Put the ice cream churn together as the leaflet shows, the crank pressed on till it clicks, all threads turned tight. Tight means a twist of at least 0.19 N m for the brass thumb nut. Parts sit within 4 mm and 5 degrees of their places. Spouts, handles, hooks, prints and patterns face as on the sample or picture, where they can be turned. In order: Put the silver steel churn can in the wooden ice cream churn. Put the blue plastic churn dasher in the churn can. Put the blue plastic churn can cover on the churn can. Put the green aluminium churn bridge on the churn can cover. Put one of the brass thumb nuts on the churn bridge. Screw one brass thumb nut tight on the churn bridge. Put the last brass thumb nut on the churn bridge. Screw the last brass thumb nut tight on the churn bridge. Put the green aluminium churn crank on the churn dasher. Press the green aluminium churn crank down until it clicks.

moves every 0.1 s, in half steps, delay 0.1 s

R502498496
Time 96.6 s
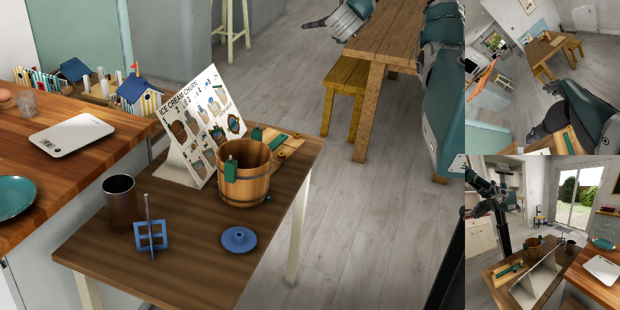C535 R567611580447538576585519550096t515488623i521606624m504606625r487607622l472604602e631548559

hold
Ri501500500r500489501l500498501
Ri502500500m501500500r500458494l502476507
Rm502500500r502437467l506446496
Rm502500500r503451448l507440468
Ri501500500l505463455
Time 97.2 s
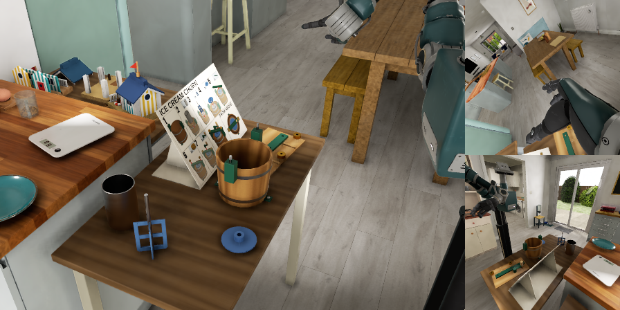C535 R567611580447538576585519550096t515488623i523605624m505606625r489549601l476560605e631548559

Rl501490466
hold
Rr500500498l500502495
Rr500501496l501501497 B501503498
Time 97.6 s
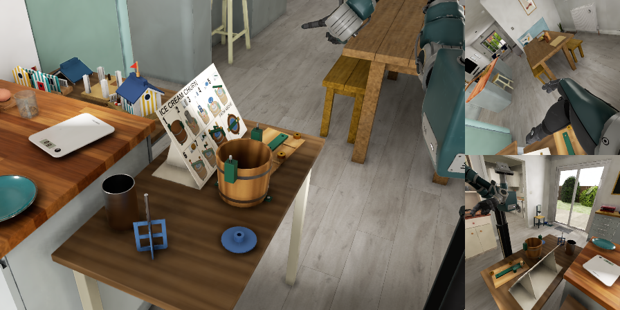C535 R567611580447538576585519550096t515488623i524605624m506606625r490539570l478538563e631548559

Rr500501496 B505512491
Rr500500498l500500499 B511525482
R498498491r500500499 B517538473
B522549467
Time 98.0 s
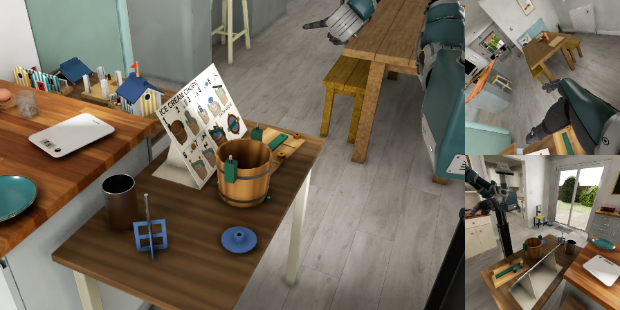C535 R568611579449538577586519547096t515488623i524605624m506606625r490540567l479539560e631547555

B525556461
B528560458
B528561456
B528559458
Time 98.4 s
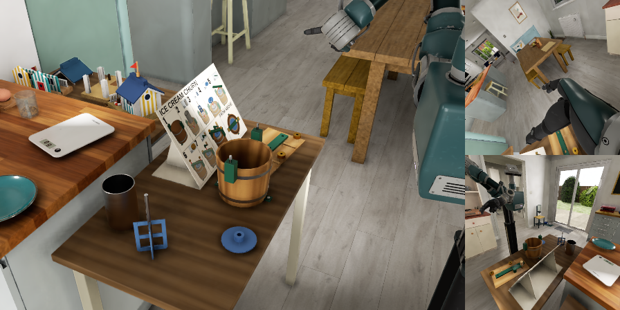C535 R567610562458538583591519537096t515488623i524605624m506606625r490540566l479539560e627548529

B525555460
B522548466
B517539472
B512528480
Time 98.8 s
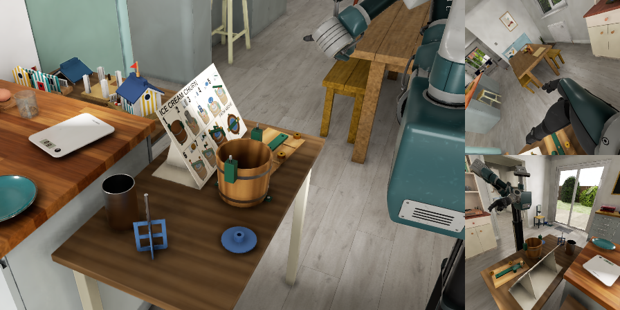C535 R566611550467538586594519528096t515488623i524605624m506606625r490540566l479539560e623548514

B507515489
hold
hold
hold
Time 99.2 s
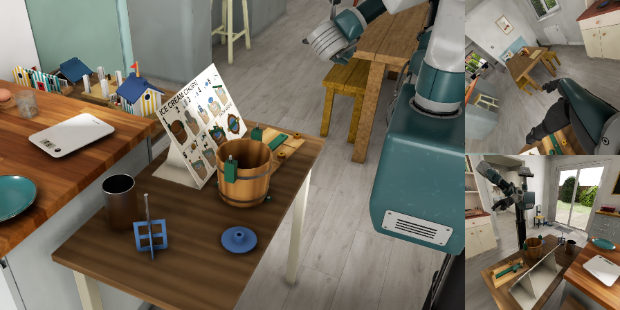C535 R565611546470538587595519524096t515488623i524605624m506606625r490540566l479539560e621548508

hold
hold
hold
hold
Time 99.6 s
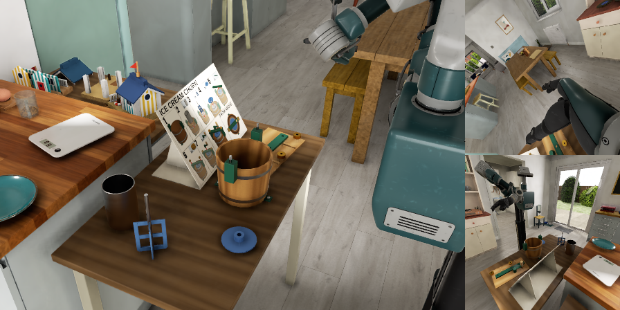C535 R566611546470538587595519524096t515488623i524605624m506606625r490540566l479539560e621548508

hold
hold
hold
R499504496497500503500
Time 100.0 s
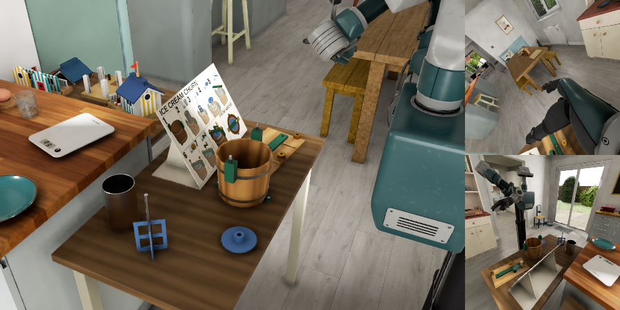C535 R565611546470538587595519524096t515488623i524605624m506606625r490540566l479539560e621548508

R493510495494502508500
R488518495486504515500
R482528495479506521500
R479534495476506527500
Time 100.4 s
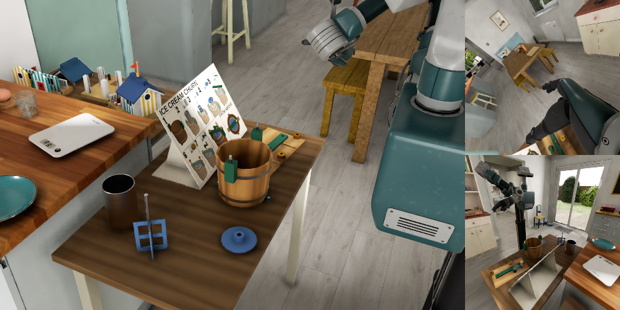C535 R564613546469541586594525522096t515488623i524605624m506606625r490540566l479539560e622550509

R479538495474508528500
R479538495473508530500
R479538495473508530500
R479538495473506530500
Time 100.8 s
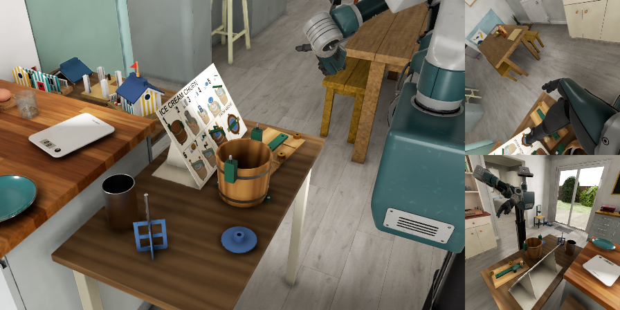C535 R559621545465550579588546511096t515488623i524605624m506606625r490540566l479539560e625558514

R476538494473506530500
R475536493473508530500
R474534491474508528500
R472530493474508528500
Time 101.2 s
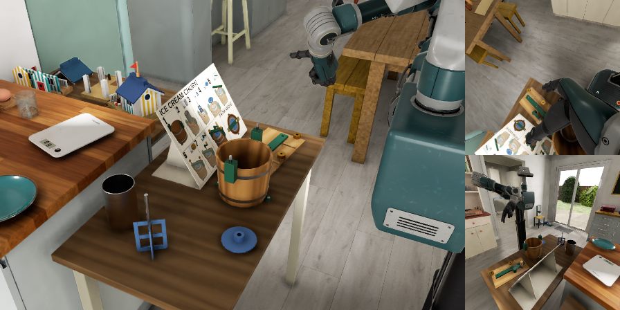C535 R554629545457557571577564495096t515488623i524605624m506606625r490540566l479539560e630568519

R469526493476508530500
R465520491474508531500
R464516489474508531500
R460512488476508530500
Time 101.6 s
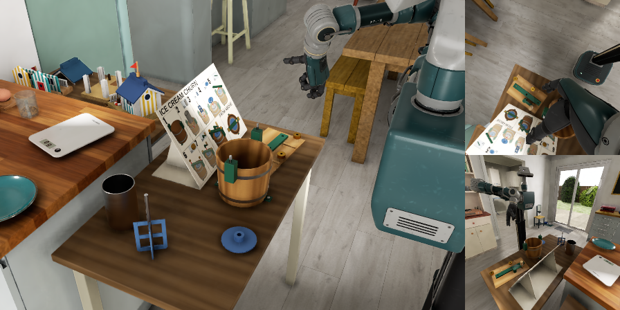C535 R548635543449559563562576479096t515488623i524605624m506606625r490540566l479539560e633578522

R457510488476508530500
R455506489476508530500
R455506489476510530500
R455504486476510530500
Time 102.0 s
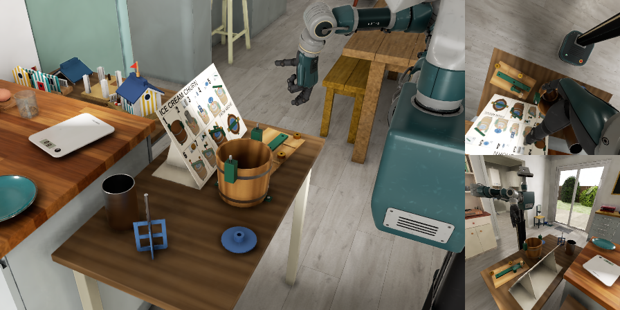C535 R538637541439558554541581459096t515488623i524605624m506606625r490540566l479539560e634589524

R454504487476510530500
R454502487474510531500
R455502489474510531500
R455498492476510530500
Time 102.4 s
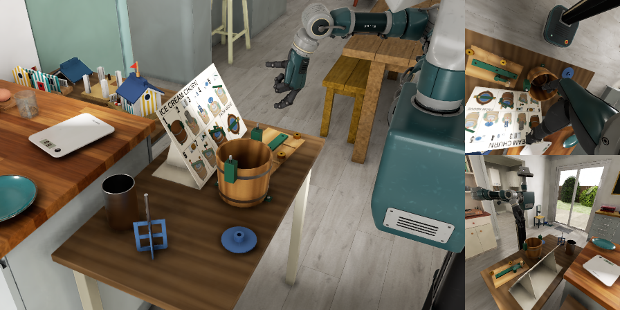C535 R528638539431554549520579442096t515488623i524605624m506606625r490540566l479539560e634593525

R455496492476510530500
R455492494476510530500
R456488496476510530500
R455482497474512528500
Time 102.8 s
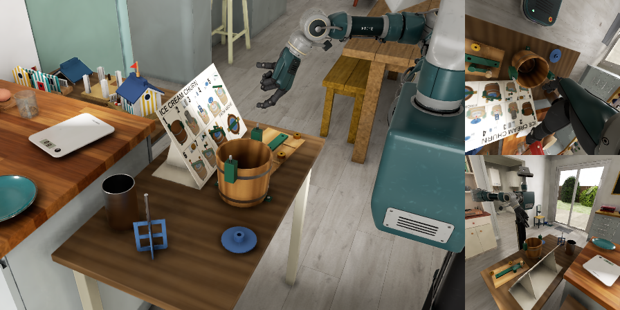C535 R519637538424547545500569428096t515488623i524605624m506606625r490540566l479539560e633597526

R456480499474512528500
R455480500474512528500
R456478502474512528500
R455478500474512528500
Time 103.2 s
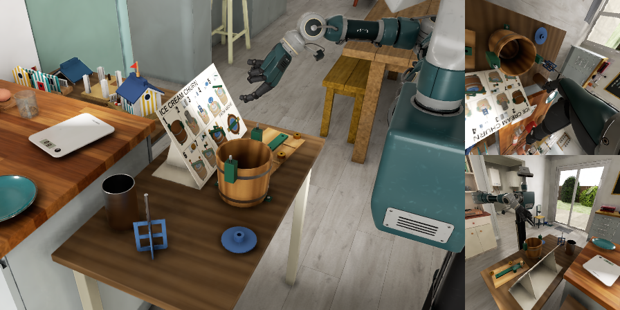C535 R511633539420541544483555418096t515488623i524605624m506606625r490540566l479539560e632601527

R455476500474512528500
R455476500474512528500
R457476503473512527500
R459478505473514527500
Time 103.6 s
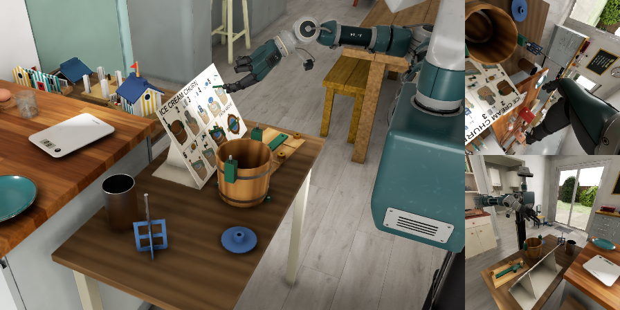C535 R502628540416533544467533412096t515488623i524605624m506606625r490540566l479539560e628607528

R458478507473514527500
R460478509472514525500
R460476512473514524500
R462476515472514522500
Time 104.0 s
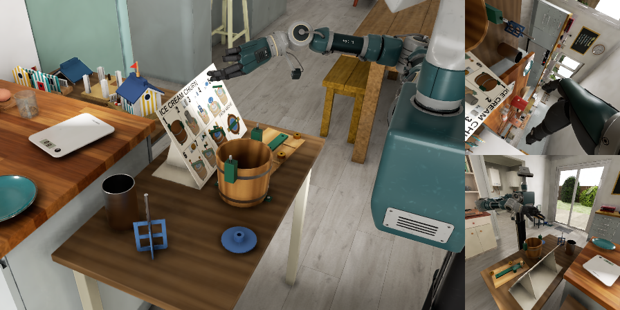C535 R494624542415527545455508411096t515488623i524605624m506606625r490540566l479539560e624615529

R462478515472514522500
R464478516470516524500
R467480514472514522500
R480484507484508515500
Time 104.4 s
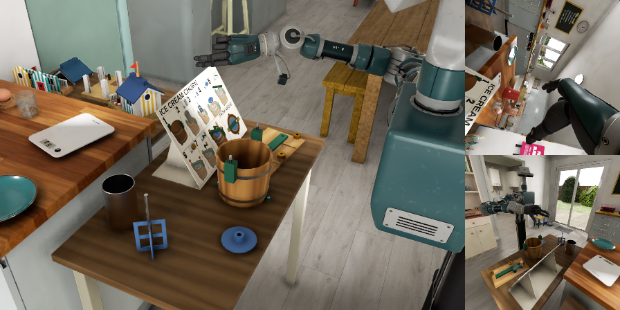C535 R486620546416523549447482417096t515488623i524605624m506606625r490540566l479539560e618623529

R493490501494504505500
hold
hold
R486492505490506509500
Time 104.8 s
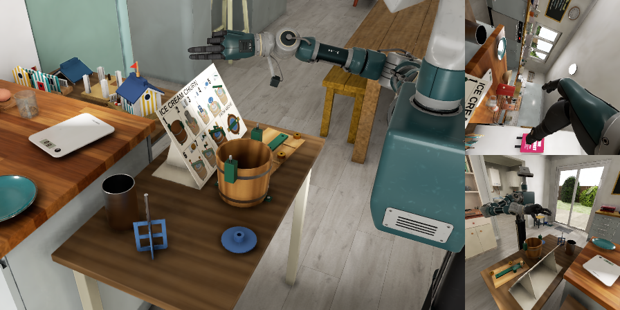C535 R483618548416522550445472421096t515488623i524605624m506606625r490540566l479539560e616625529

R471486512475512517500
R461484516469514519500
R464484516469516519500
R464488513469516519500
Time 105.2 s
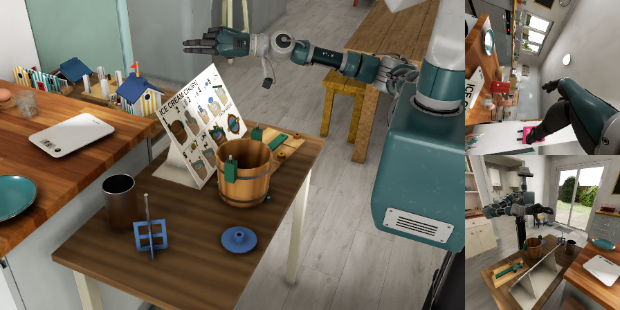C535 R479616551418522552444457429096t515488623i524605624m506606625r490540566l479539560e611628529

R465490515468516518500
R462492515466516516500
R462494515466516516500
R462498512466516516500
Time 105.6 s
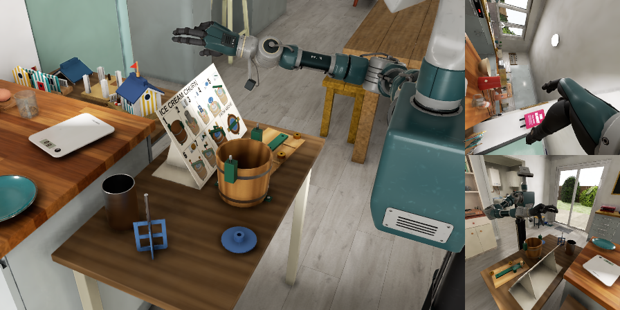C535 R470614555421525556444433451096t515488623i524605624m506606625r490540566l479539560e602627531

R465500512467516514500
R464500511467516514500
R463502509467516514500
R461508505465514512500
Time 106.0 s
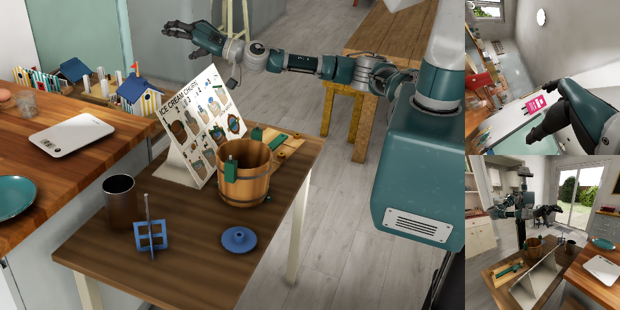C535 R463615559424531558448418475096t515488623i524605624m506606625r490540566l479539560e593629530

R460508503464514511500
R462510499464516508500
R459514493466516506500
R458518489464516505500
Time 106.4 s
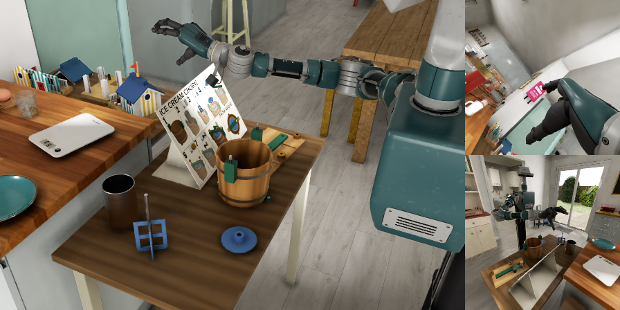C535 R455618560428541556452412503096t515488623i524605624m506606625r490540566l479539560e582631528

R456522483463516503500
R456522480463516503500
R455524479464514502500
R456524475463514501500
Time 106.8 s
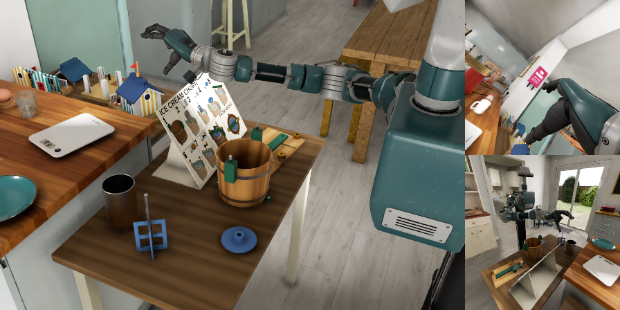C535 R447623557432552552456415527096t515488623i524605624m506606625r490540566l479539560e573632525

R457526466463516498500e436498474
R457526455465516496500
R458526446465516494500
R459528435464514492500
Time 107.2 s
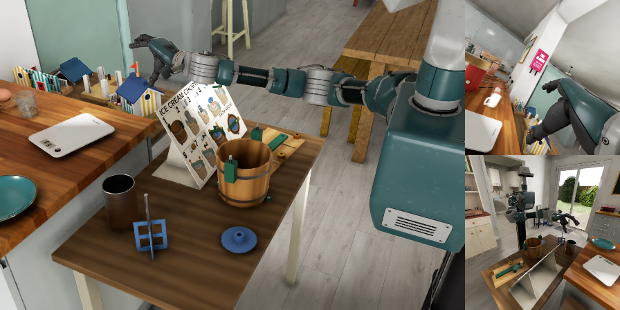C535 R438629551438565544459425553096t515488623i524605624m506606625r490540566l479539560e560633520

R460526428464514489500
R462528421464514487500
R464526420465514485500e431484449
R468522410467514484500
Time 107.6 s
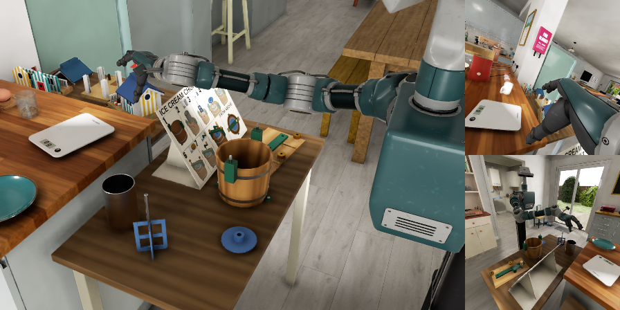C535 R430636537446579530461445574096t515488623i524605624m506606625r490540566l479539560e547633510

R477518402470514481500
R487512392472512477500
R493508386475512474500
R497506385477512475500
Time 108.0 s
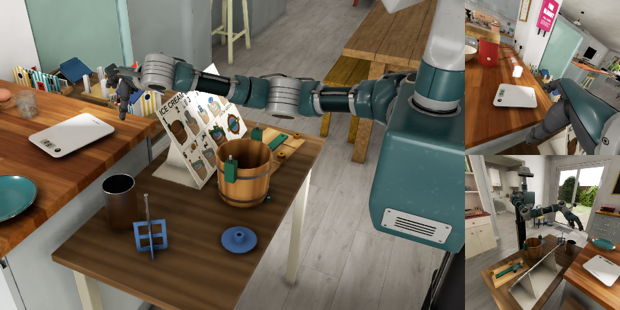C535 R425641514462591514463471588096t515488623i524605624m506606625r490540566l479539560e531629495

R500512388479512476500
R500530406481510479500
R500552431485506484500e476498452
R501572462492504491500e492516473
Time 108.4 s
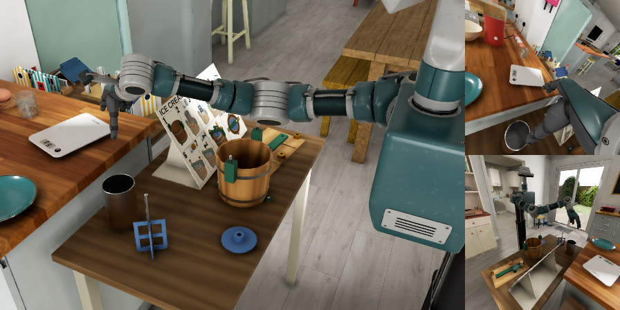C535 R425645494476597504466488593096t515488623i524605624m506606625r490540566l479539560e524627484

R502582485
R504588496499500499500
R503584497
R503582497
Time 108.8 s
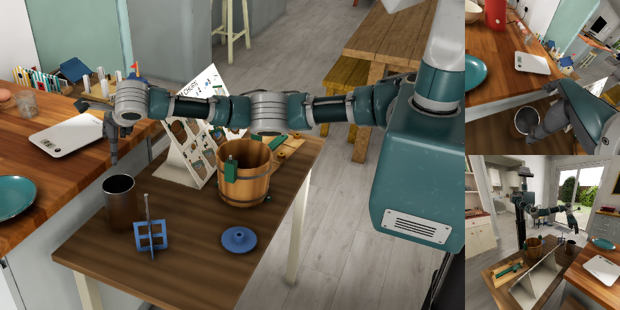C535 R425663490481598501468493594096t515488623i524605624m506606625r490540566l479539560e525634480

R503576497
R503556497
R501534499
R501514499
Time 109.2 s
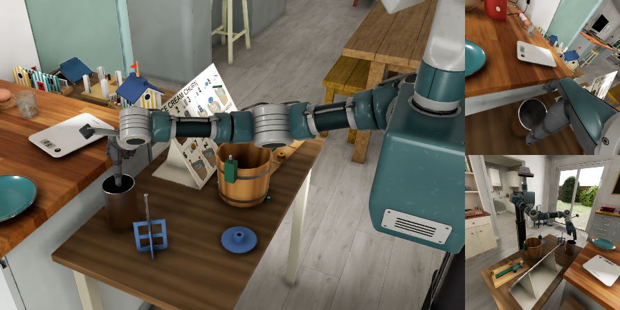C535 R426676490481598501468493594096t515488623i524605624m506606625r490540566l479539560e526639479

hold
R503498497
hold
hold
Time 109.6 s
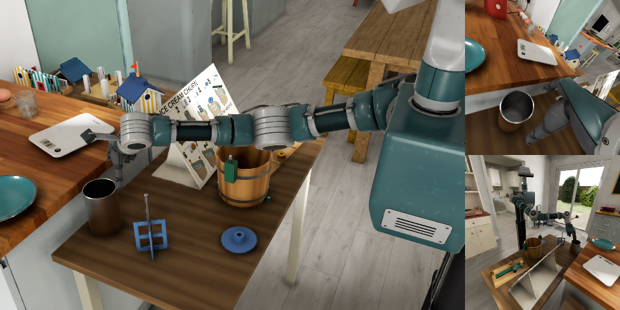C535 R426678490481598501467493594096t515488623i524605624m506606625r490540566l479539560e527640478

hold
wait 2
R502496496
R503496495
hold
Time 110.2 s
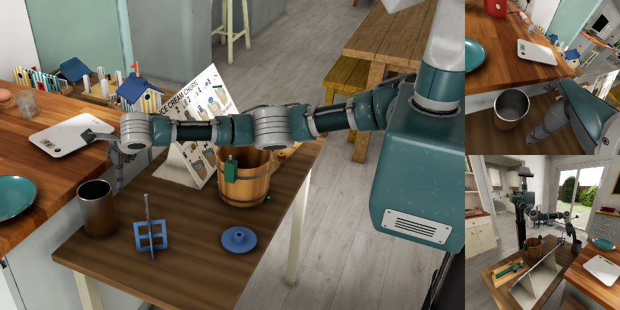C535 R426678490481598501467493594096t515488623i524605624m506606625r490540566l479539560e527640478

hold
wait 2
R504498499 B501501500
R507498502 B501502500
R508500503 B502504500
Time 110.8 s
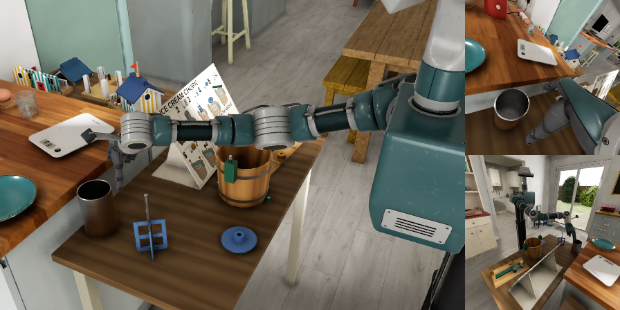C535 R426678490481598501467493594096t515488623i524605624m506606625r490540566l479539560e527640479

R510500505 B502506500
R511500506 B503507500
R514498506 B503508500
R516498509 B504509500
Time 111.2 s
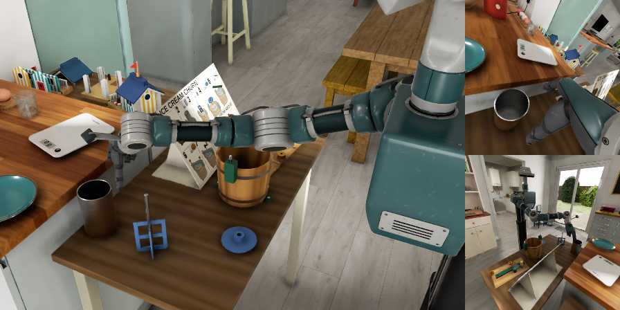C535 R426678489481598501467493594096t515488623i524605624m506606625r490540566l479539560e526641479

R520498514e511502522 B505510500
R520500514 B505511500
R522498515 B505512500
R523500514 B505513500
